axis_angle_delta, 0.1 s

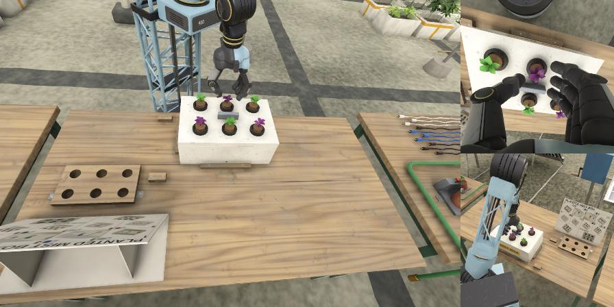R 491 -239 219, 3 4 -100, 58 81 5, 48, tips 0 -35 176, 30 33 178, 0 36 178, -30 33 178. Camera 859 -771 716, -30 51 -81, 77 63 12

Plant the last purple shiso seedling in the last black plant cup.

position: -0.6 0.3 6.1; rotation: 0.80 0.61 0.02 0.2; gripper: 6.0; thumb: 0.0 -0.7 0.0; index: 0.0 0.7 0.0; middle: 0.0 0.6 0.0; ring: 0.0 0.7 0.0
